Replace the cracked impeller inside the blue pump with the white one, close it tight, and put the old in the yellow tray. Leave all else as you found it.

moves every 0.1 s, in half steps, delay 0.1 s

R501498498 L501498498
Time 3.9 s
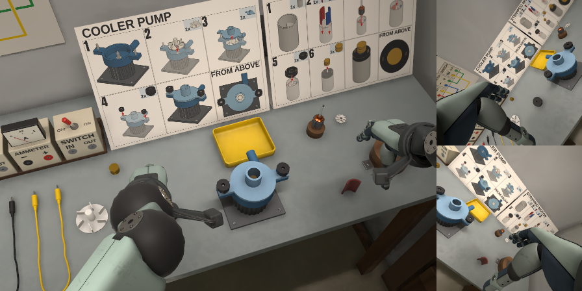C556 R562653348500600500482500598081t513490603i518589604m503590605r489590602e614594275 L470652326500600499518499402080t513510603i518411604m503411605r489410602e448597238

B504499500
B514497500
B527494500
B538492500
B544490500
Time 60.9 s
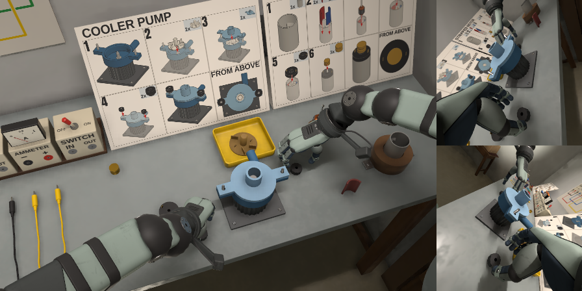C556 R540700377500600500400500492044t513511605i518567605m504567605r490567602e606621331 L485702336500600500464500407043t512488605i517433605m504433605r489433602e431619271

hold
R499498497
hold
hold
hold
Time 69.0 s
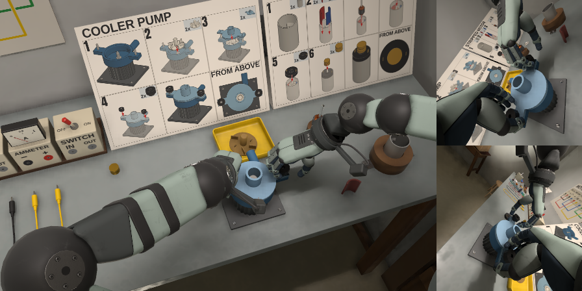C556 R530684362500600500400500500036t513517605i517563605m504568606r490565602e608610324 L497685354500600500474500404032t514484604i518439605m504440605r490439602e448606284

R463500502i500494500m500497500r500499500 L492496455m500499500r500499500
R468496457i500498500m500499500r500501500 L529496449
R491496435 L551496463
R522498431t502502500 L571500474
R543496445t505506500 L570500480i501510499m501506499
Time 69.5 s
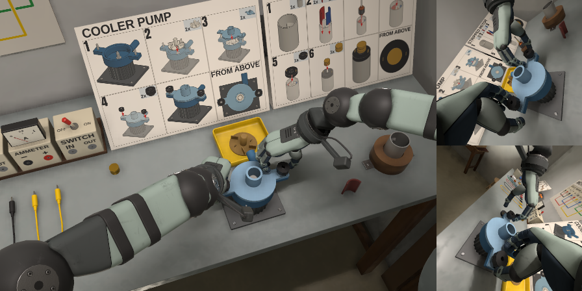C556 R525685363500600500400500502037t509512605i518561605m504561605r490562602e604610325 L495686350500600501474501403038t513483604i517431606m502433606r490438602e446606280

R541496493t501503500 L530500511i500503500m501509499
R522498541t500501500 L480500546r501508500
R506502572 L438502555i500499500m500501500
R500504578r499490499 L431502533i500499500m500499500r500501500
R482504545r500496499 L457500489
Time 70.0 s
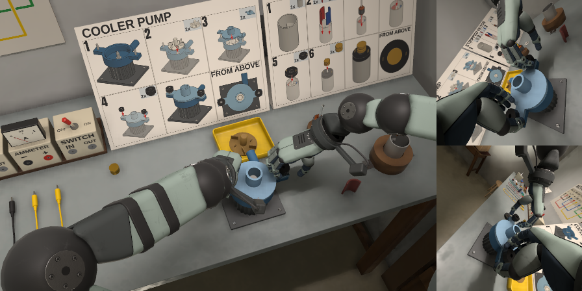C556 R530684362499600500400499500036t513517605i518563605m505568606r490565602e608610324 L497686355500600500474500404032t514484604i518439605m503440605r490438602e449606284

R463502502r500499500e468512512 L492498455r500499500e472506471
R468498459r500501500e487500502 L529496449
R490496437e512488489 L551496463
R522496431 L571500474i501508499
R543496443t506506500 L570500480i501510499
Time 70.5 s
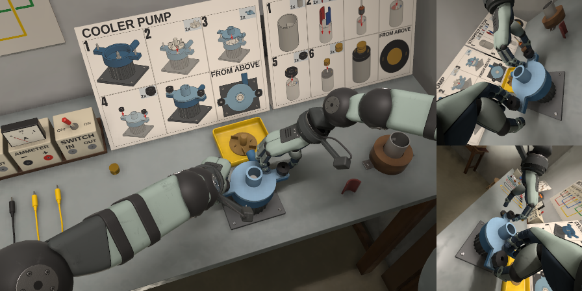C556 R525685363500600500400500502037t508512605i517561605m504561605r490562602e605611325 L495686350500600501474501403039t513483604i517431606m502433606r490438602e445606280

R541498491 L530500511i500503500m501509499
R522500541t501501500 L477500547m500503499r501508499
R506504574 L438502555i500499500m500501500
R499504580r499490499 L431504533i500499500m500499500r500501500
R482504547 L457500489
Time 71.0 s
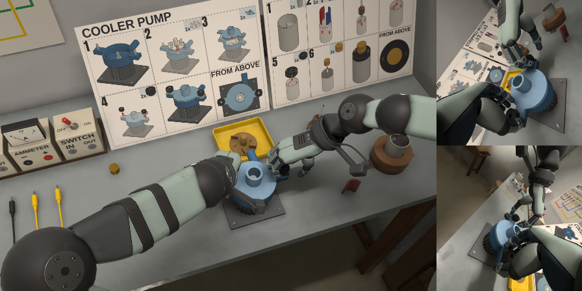C556 R530684362499600500400499500036t513517605i518563605m505568606r490565602e608610325 L497686355500600500474500404032t514484604i518439605m503439605r489438602e449606284

R463500502r500499500 L492496455r500499500
R467496456r500501500 L529496449
R491496435 L551496463
R524498432 L571500474
R543496443t505506500e550490484 L570500480i500510499m501506499
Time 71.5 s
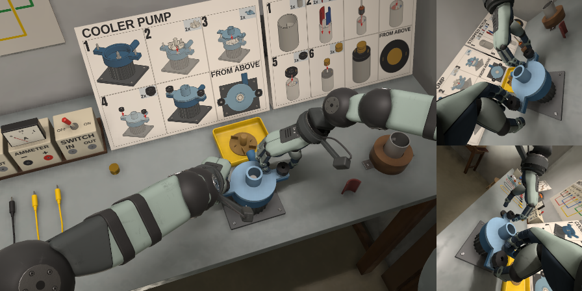C556 R525685363500600500400500502037t508511605i517561605m504561605r489561602e604610325 L495686350500600501474501403039t513483604i517431606m502433606r489438602e446605280

R541496491 L530500512i500503500m501509499
R522498541t500501500 L480500546r502508499e494522523
R506504574 L439502553i500499500m500501500r501505499
R497504580r500490499 L431504533i500499500m500499500r500501500
R482504545i500498500r500496500 L456500491
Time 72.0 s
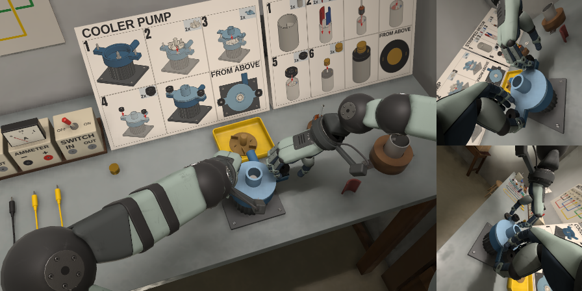C556 R530684362499600500400499500036t513517605i518563605m505568606r489565602e608611325 L497686354500600500474500404032t513484604i518439605m503440605r490439602e448606284

R466500501i499495500r500499500 L492496455
R468496457i500499500r500501500 L529496447
R489496435 L551496463
R521498433 L572500474i501508499
R544498446t506507500 L570500480i501510499
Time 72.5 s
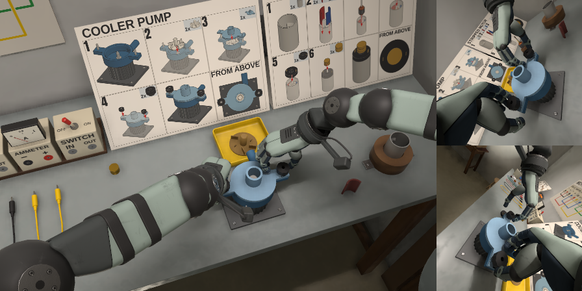C556 R525685363500600500400500502038t508511605i518561605m504561605r490562602e604610325 L495686350500600501474501403039t513483604i517430606m502433606r490438602e446605280

R541498493t502503500 L528500510i500503500m502509498
R522498540 L478500545m501503499r502508499
R506502572r500494499 L440502555i500499500r501505499
R504504580r499490499 L432504538i500499500m500499500r500501500e464528494
R507504553 L458500517
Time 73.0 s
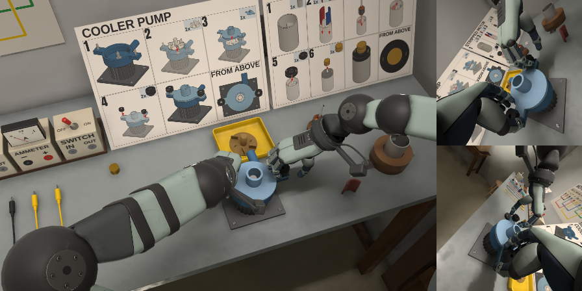C556 R530684362500600500400500500036t513517605i518563605m505568606r490565602e608610324 L497686354500600500474500404032t513484604i518439605m504439605r490439602e449606284

R507500522i499493499r500499500
Rr500501500 Lr500499500
Ri500499500
L499498497
Ri500501501
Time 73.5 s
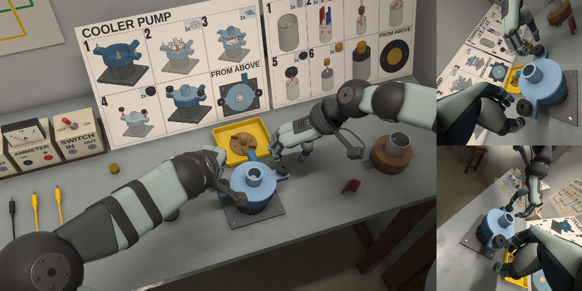C556 R532684369500600500400500502031t513517605i518561605m504561605r489561602e606612326 L492686357500600500473500404032t513483604i518439605m504438605r490438602e446608283

R500502500
R498502499
hold
hold
hold
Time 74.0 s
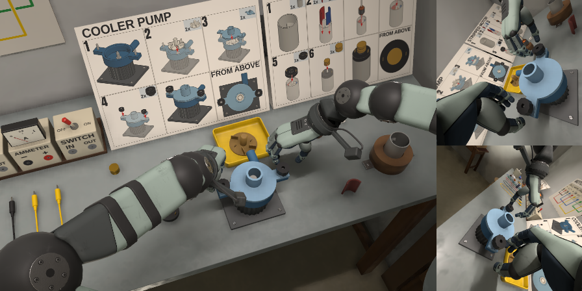C556 R531685369500600500400500502032t513517605i518562606m504561605r489562602e606612326 L491686357500600500474500404032t513483604i518439605m504438605r490438602e445608283

R476498490 L502498471
R455498478e472506507 L506500447
R461498454e487500500 L525500447
R488500437 L548500466
R523500429 L571500474i501508499
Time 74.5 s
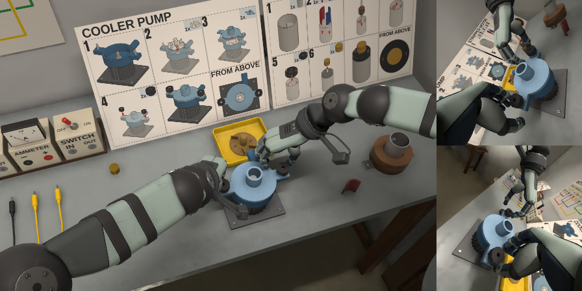C556 R524685366500600500400500502035t509514605i518562606m504561605r489562602e603612327 L492686351500600501474501403036t513483604i517431606m504438605r490438602e444607279

R543496437t509508500 L571500478i501510499
R541496487t504505499i500500499m500501500 L528500510i500503500m501508499
R520498541t501501499 L475500546m500503500r501508499
R504504573t499500500 L438502555i500498500m500501500
R498504578r499492499 L431504535i500499500r500501500
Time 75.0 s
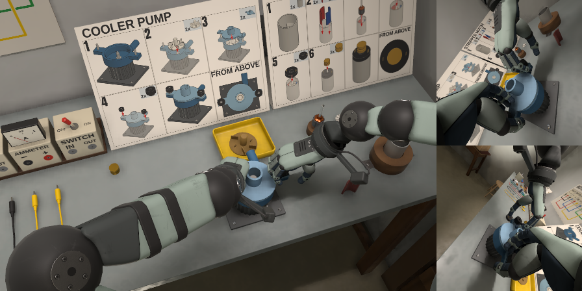C556 R530684358499600500400499501032t514518604i518561605m504563605r490568603e609610324 L501686352499600501474501404031t513483604i518439605m504439605r490438602e451605284

R480502544i500499500m499494499r500497500 L457500489m500499500r500499500
R461500501m500498500r500499500 L491496454
R467496456r500501500 L527494448
R491496433 L551498463e521488514
R522498429 L571500474i501508499
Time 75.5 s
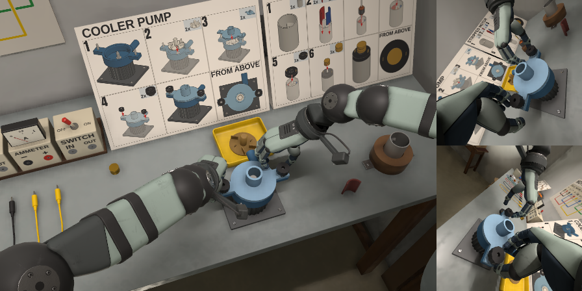C556 R524685366500600500400500502035t508514605i518562605m503561605r489561602e603612326 L492686351500600501474501403036t513483604i517431606m504438605r490438602e445606279

R541498442t509508500e550490486 L569500479i501510499
R539498490t504504500e530506498 L526500511i500503500m501508499
R522498541t501501500 L477500547i500500501m500503500r501508499
R504502573t499500500 L438502555m500501500r500505500
R496502577r500492499 L433502534i500499500r500501500
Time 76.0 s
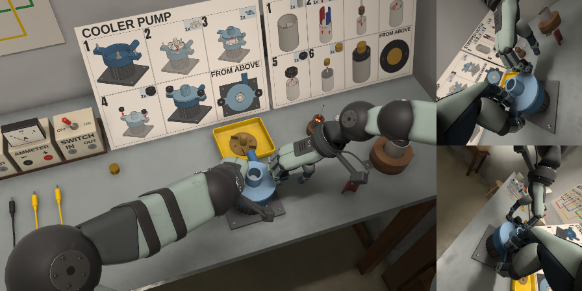C556 R530685358499600500400499501032t514517605i518561605m504563606r490569603e610610324 L501686352499600501474500404031t513483604i518440605m504439605r490437602e450605284

R480502544r500497500 L457500489m500499500
R462500499r500499500 L492498455
R467496456 L527496448r500499500
R491496435r500501500 L551496463
R524498430 L571500474
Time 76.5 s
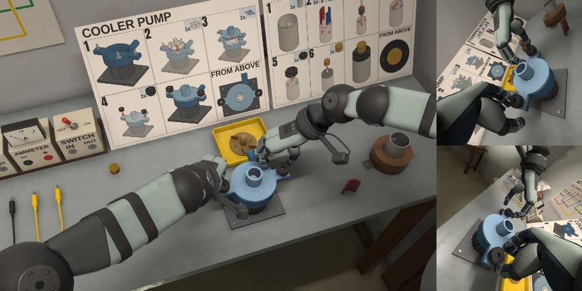C556 R524685366500600500400500502035t508514605i518562605m504562606r489561602e603612327 L492686351500600501474501403036t513483604i517432606m504438605r490438602e445606279

R543498439t509508500 L570500480i500510499
R538498488t504504500 L530498511i500503500m501509499
R522498541t501501500 L478498545m500504499r502508499e492522523
R504502573r500497500 L440500555i500498500m500501500r501505499
R496504577r499492499 L431506533498500499500m500499500r500501500
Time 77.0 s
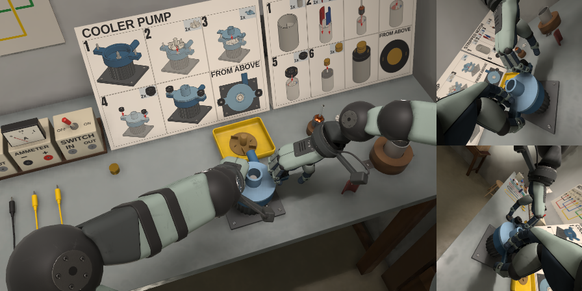C556 R531685358499600500400499501032t514517605i518561605m504563606r490569603e609610324 L501686352500600501474501404031t513483604i518440605m504439605r489437602e451605284

R480504544e468522518 L457502489i500499500
R463498502r500499500e469512510 L491496454
R468494457 L527494448
R491496435 L551496463
R521498429 L573498473i501507499
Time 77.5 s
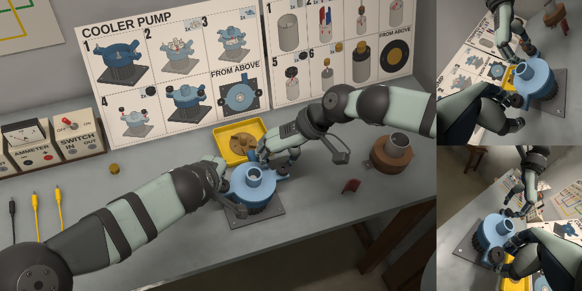C556 R525685366500600500400500502035t509514605i518562605m504562606r489562602e603612327 L492687351500600500474500403035t513483604i516432606m504439605r489438602e444607279

R542496441t507508500 L575498480i501511499
R539496486 L535498510i500505499m502509498
R522498540t500501500m500501500 L480500544i500501500m500504499r502507499
R506502572 L440500555i500498500m500501500r501505499
R498504578r499492499 L432504538r500502500
